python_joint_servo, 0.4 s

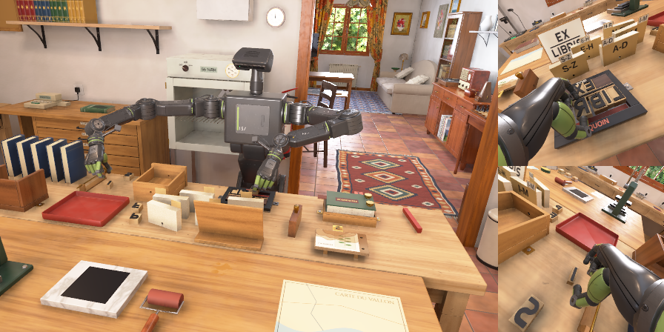R joints 88 71 -94 55 131 -58 -36, 536 -517 45, 0 31 -95, 97 21 7, 31, tips 16 15 107, 16 78 108, 6 43 74, -10 40 66, -22 39 59. L joints 100 47 -114 124 38 -53 107, 480 92 35, 10 -34 -93, -99 -2 -10, 24, tips 16 -20 107, 17 -73 108, 6 -45 62, -10 -43 56, -22 -42 51. Torso joints 379. Base. Camera 1781 324 643, -92 -18 -36, -21 98 3
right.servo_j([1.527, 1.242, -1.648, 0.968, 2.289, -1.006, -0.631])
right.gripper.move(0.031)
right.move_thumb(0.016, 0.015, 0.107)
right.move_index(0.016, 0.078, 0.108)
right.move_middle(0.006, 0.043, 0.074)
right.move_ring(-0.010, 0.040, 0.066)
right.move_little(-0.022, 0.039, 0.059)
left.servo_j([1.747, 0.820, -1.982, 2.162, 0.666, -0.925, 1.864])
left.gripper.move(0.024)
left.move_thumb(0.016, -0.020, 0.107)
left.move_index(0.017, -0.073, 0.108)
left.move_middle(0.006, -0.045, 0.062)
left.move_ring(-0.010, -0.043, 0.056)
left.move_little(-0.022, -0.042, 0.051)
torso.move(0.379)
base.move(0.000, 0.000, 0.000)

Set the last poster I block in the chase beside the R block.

right.servo_j([1.508, 1.211, -1.731, 0.959, 2.381, -0.943, -0.699])
right.move_little(-0.021, 0.040, 0.059)
left.servo_j([1.666, 0.816, -1.970, 2.186, 0.450, -0.970, 1.950])
left.gripper.move(0.009)
left.move_thumb(0.017, -0.026, 0.104)
left.move_index(0.017, -0.067, 0.106)
left.move_middle(0.006, -0.044, 0.063)
left.move_ring(-0.010, -0.043, 0.055)
left.move_little(-0.021, -0.041, 0.052)
torso.move(0.376)
